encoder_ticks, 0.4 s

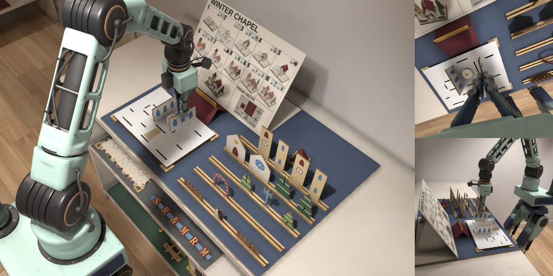R joints -24 35 -2 100 1 45 28, 499 190 945, 0 -1 -100, -11 -99 1, 3. Torso joints 399. Base. Camera -45 -543 1914, 42 48 -77, 75 -66 0
1779,2450,2029,3182,2055,2565,2370,3,399,0,0,2048

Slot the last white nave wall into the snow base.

1768,2482,2048,3156,2040,2555,2333,0,399,0,0,2048
